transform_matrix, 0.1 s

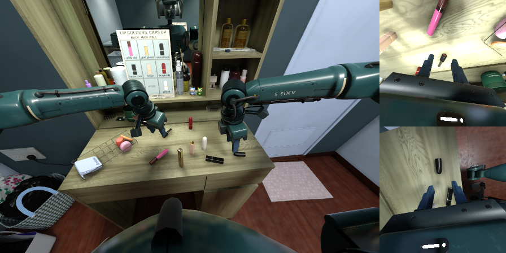R 406 -206 849, -2 -21 -98, -100 0 2, 43. L 511 76 844, 25 -13 -96, 50 87 1, 43. Base. Head -7 41. Camera 113 -10 1210, 75 -9 -66, -12 -99 0
right matrix: 0.008 -1.000 -0.017 0.406 -0.979 -0.005 -0.206 -0.206 0.206 0.018 -0.978 0.849; gripper: 0.043
left matrix: -0.829 0.499 0.252 0.511 0.481 0.867 -0.134 0.076 -0.285 0.010 -0.959 0.844; gripper: 0.043
base: 0.000 0.000 0.000
head: -0.119 0.720

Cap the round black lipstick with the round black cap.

right matrix: -0.122 -0.992 -0.035 0.409 -0.961 0.126 -0.247 -0.246 0.249 0.003 -0.968 0.833
left matrix: -0.751 0.592 0.292 0.548 0.568 0.805 -0.172 0.061 -0.337 0.037 -0.941 0.831
